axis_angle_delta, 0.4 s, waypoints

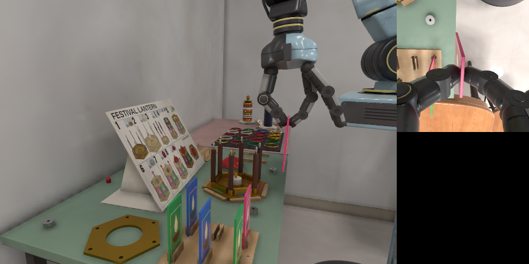R 241 446 267, -8 -2 -100, -97 -24 8, 0, tips 0 -14 175, 30 98 175, 0 8 177, -30 96 176. Camera 88 1027 357, 55 -81 -21, -82 -57 0

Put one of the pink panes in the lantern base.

position: 4.7 -9.4 -5.9; rotation: -0.55 0.84 0.05 0.7; thumb: 0.0 1.1 -0.5; index: 0.0 -0.4 0.2; middle: 0.0 -1.9 -0.9; ring: 0.0 -0.2 0.1
